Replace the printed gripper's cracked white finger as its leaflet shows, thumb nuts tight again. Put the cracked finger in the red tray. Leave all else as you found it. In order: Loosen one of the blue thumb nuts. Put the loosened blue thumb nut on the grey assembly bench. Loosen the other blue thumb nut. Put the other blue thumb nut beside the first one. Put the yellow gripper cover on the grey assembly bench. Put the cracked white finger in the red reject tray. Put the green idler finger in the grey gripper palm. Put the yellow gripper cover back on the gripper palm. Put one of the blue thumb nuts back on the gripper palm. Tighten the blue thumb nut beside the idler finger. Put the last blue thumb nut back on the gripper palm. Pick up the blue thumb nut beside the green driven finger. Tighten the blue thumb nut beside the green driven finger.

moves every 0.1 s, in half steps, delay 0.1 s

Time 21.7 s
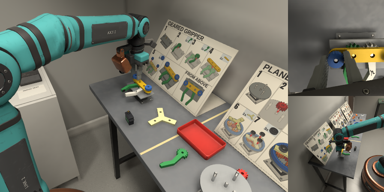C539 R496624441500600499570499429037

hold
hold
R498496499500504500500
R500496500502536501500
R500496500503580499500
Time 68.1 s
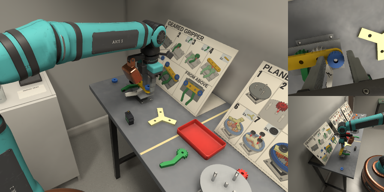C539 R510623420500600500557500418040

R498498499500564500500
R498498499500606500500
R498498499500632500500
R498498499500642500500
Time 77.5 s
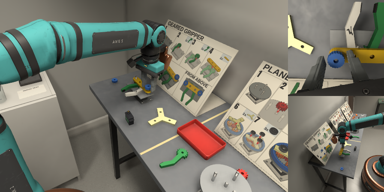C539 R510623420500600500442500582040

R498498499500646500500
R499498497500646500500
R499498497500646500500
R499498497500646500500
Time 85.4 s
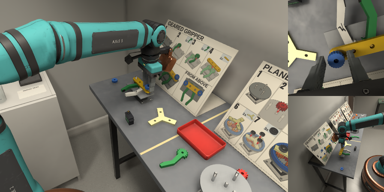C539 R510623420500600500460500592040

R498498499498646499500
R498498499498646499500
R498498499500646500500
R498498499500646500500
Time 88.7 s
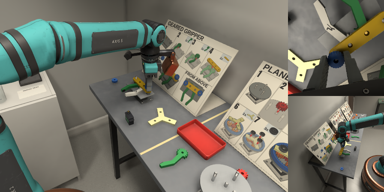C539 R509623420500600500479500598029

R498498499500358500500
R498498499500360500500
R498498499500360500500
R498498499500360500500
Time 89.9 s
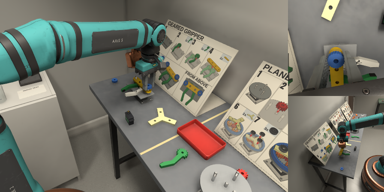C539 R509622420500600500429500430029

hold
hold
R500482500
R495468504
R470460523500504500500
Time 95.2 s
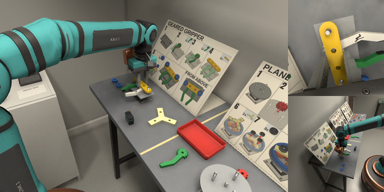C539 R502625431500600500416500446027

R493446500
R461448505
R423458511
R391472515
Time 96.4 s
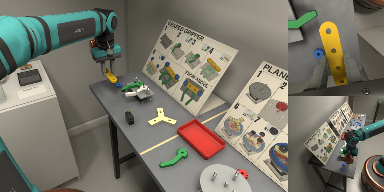C539 R462622437500600500416500446027

R486606500
R494586498
R498562496
R499536497
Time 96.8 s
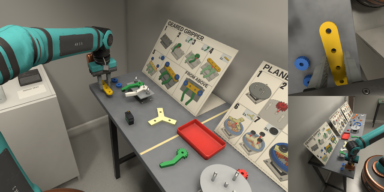C539 R460637438500600500416500446027

hold
hold
hold
R499500497500500500515
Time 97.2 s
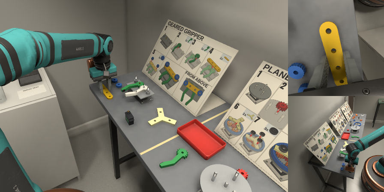C539 R460642437500600500416500446027

hold
hold
hold
R498492499
R498468499
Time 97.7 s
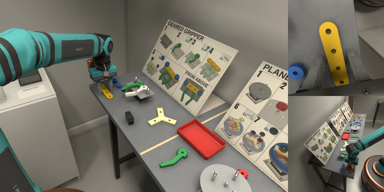C539 R460642437500600500416500446042

R501438498500502500500
R505404496500508500500
R512382493500518500500
R530386484500538500500
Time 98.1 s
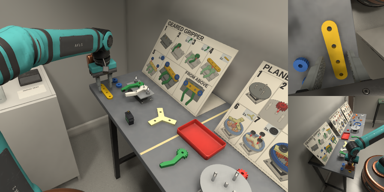C539 R460635437500600500415500447042

R550402476500560500500
R569434469500578500500
R578464466500586500500
R581484466498588499500
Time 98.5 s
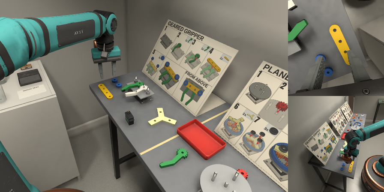C539 R466619435499600500404500472042

R581494466498586499500
R581498466499586497500
R582498464499586497500
R588500463499586497500
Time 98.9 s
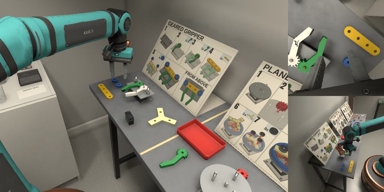C539 R481617429499600500404499526042

R592502461501584498500
R585514463500568500500
R571524470500548500500
R545522480498526499500
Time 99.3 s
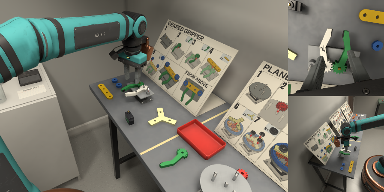C539 R494617424499600500422499562042

hold
R506504494499504497500
hold
hold
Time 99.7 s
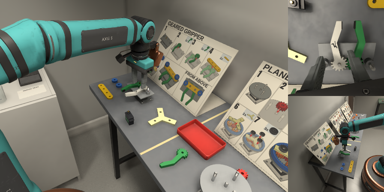C539 R500620421500600500430500571042

hold
R500518500500500500488
R500538500
R500550500
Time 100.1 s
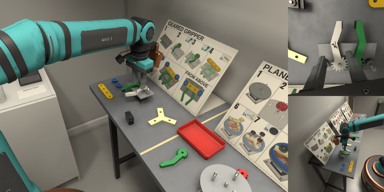C539 R500623422500600500430500571030

R498546499
R498528499
R498514496
hold
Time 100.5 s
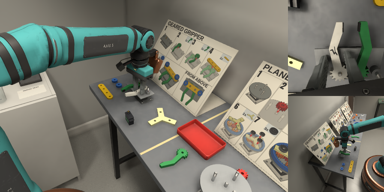C539 R500629422500600500430500571030

hold
hold
R500498500500500500477
hold
hold
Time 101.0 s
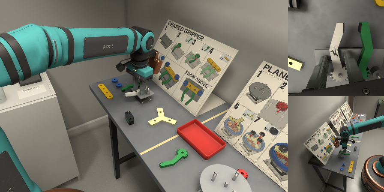C539 R500629421500600500430500571024

hold
R498496499
R498484499
R498472499
R498458499
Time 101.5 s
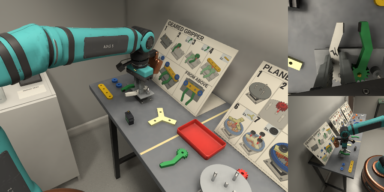C539 R500629422500600500430500571014

R503450495500496500500
R524442475500486500500
R549438449500472500500
R576452423500458500500
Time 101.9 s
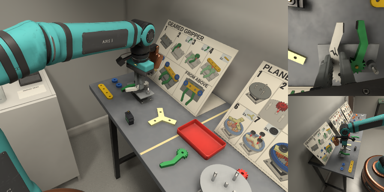C539 R501622421500600500428500570014

R590472409500448500500
R600488401500438500500
R603496398500432500500
R604498396499426497500
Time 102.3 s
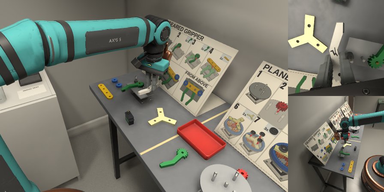C539 R514616408499600500413499549014

R604500396499424497500
R604500396499422497500
R604500396498424499500
R604498396498428499500
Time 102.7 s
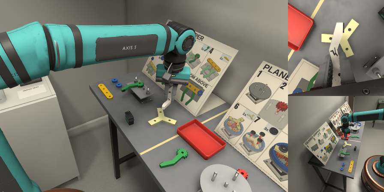C539 R533616390500600501400500503014

R603502398498434499500
R595522405498442499500
R585544417498452499500
R560562439498468499500
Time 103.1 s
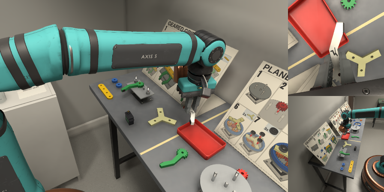C539 R549618374499600501405500467014

R536570464498482499500
R516552484
hold
R498508499
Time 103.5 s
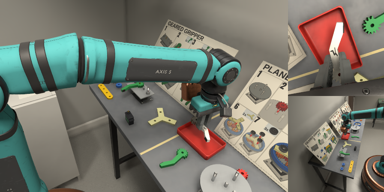C539 R555627368500600500410500457014

hold
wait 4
R497498501
R496498502
hold
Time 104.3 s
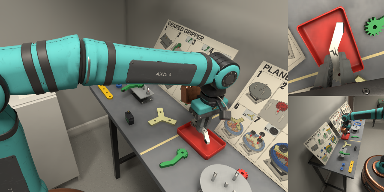C539 R556628367500600500410500457014

hold
hold
hold
R498518499
R498538499
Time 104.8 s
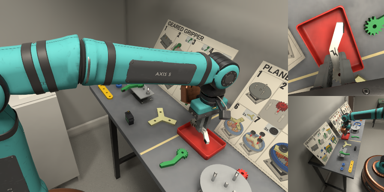C539 R555628368500600500410500457014

R498554499
R498558499
R497548501
R497538501
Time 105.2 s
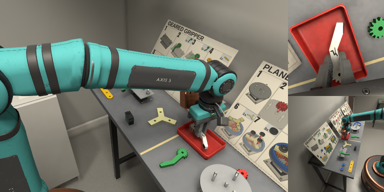C539 R555637368500600500410500457014

R497520501
hold
hold
hold
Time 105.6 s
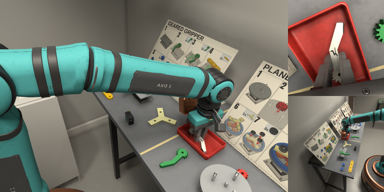C539 R555641368500600500410500457014

hold
R498498499500500500517
hold
hold
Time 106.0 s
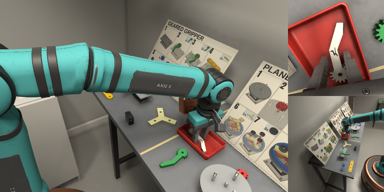C539 R555641368500600500410500457031

hold
R497482501
R497456501
R497424498500504500500
R492394494500512500500
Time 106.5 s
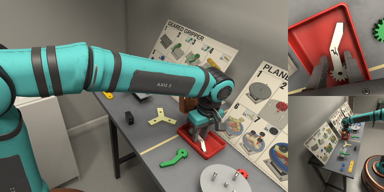C539 R555638368500600500410500457031

R482388483500530500500
R467398470500552500500
R454426457500570500500
R447454450500580500500
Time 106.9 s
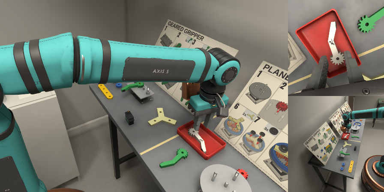C539 R552621365500600500403500474031

R445478446500584500500
R443490445500586500500
R442498444498586499500
R440508443498586499500
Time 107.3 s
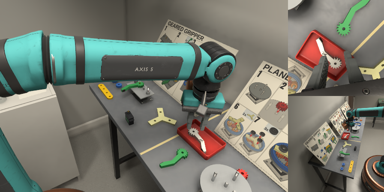C539 R545617357500600501401500515031

R442528446500582500500
R449556451500574500500
R461576461500558500500
R475582476
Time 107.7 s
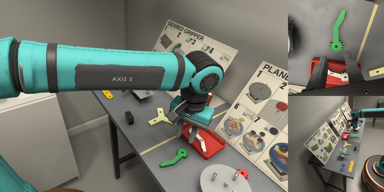C539 R535623348500600500422500562031

R486566488
R493540496
hold
R498502499500500500500
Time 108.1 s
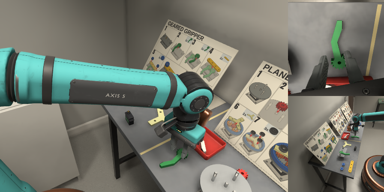C539 R533633346500600500428500570031

hold
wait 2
R497518501500502500500
R498538503
R498550503
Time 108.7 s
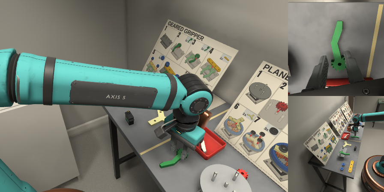C539 R533634346500600500428500570031

R499546502
R498528499
hold
hold
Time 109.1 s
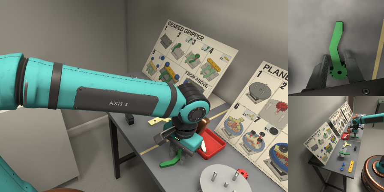C539 R533641346500600500429500570031

R497500501
hold
hold
R498498499500500500476
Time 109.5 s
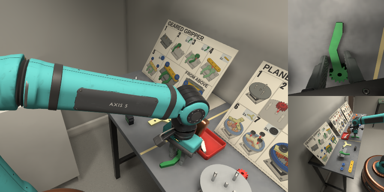C539 R533642346500600500429500570031

hold
hold
hold
R498480499
R498452499
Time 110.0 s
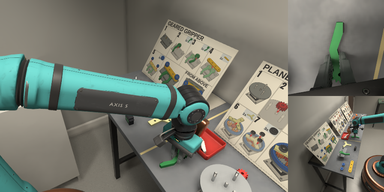C539 R533642346500600500429500570014

R496414502
R493384507
R487374527
R474386557
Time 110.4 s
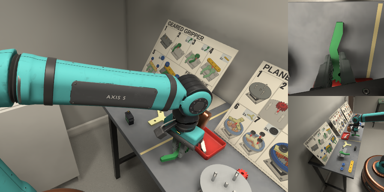C539 R533629347500600500429500570014

R460418589
R447452614
R440480628
R438492634
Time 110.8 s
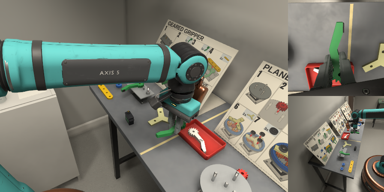C539 R528616358500600499429501570014

R437498636502502501500
R436500638
R436500638
R436500638
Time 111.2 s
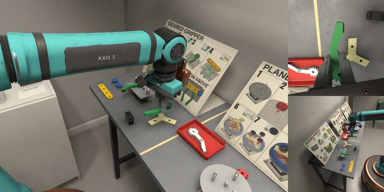C539 R518615380500600499429501571014

R436500638
R437500636
R439506633
R444518626
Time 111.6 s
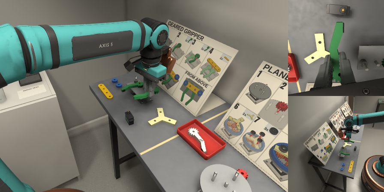C539 R508615402500600499430501571014

R452534603
R467548570
R481546535
R491532513
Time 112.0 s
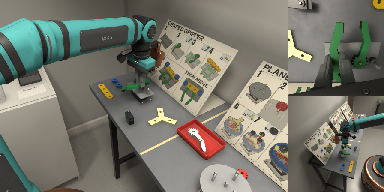C539 R500621421500600499429501571014

hold
hold
hold
hold
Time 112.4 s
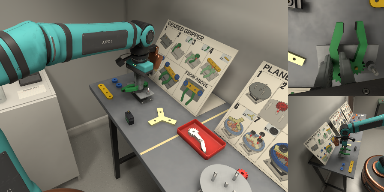C539 R499624422500600500430500571014

hold
hold
R501498498
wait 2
R499500497
hold
R498504496500502500500
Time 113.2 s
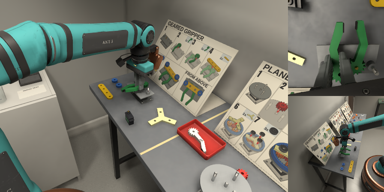C539 R500624422500600500430500571014

R499504497
R499506497
R498506499
R498506499
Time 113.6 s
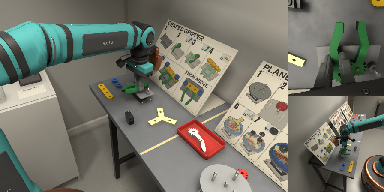C539 R500625421500600500430500572014

R498508499
R499512497
R499514497
R499514497
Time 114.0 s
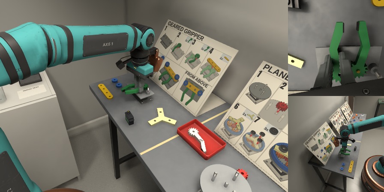C539 R500627421500600500430500572014

R498512499
R498510499
hold
hold
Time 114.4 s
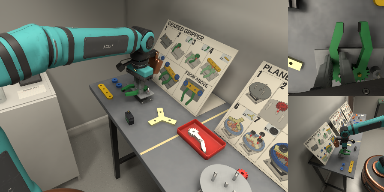C539 R500630422500600500430500572014

hold
R499500497500500500523
hold
hold
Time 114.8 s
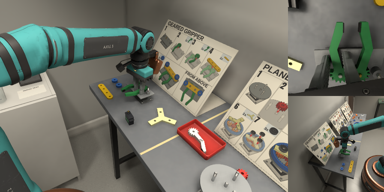C539 R500630421500600500430500572034

hold
R498482499
R497456501
R481434507500486500500
R453424516500464500500
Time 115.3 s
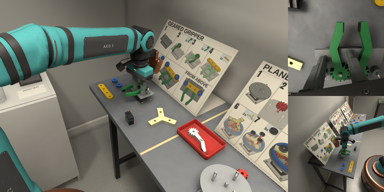C539 R500626422500600500430500572037

R427438526500440500500
R414460531500424500500
R413482533500416500500
R415494532500414500500
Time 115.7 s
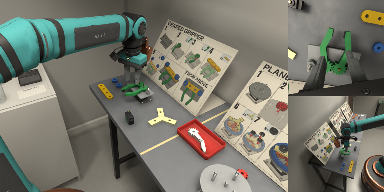C539 R489617426500600500411500546037

R417498531502414501500
R418498529502414501500
R417502531501414503500
R415508532499414502500
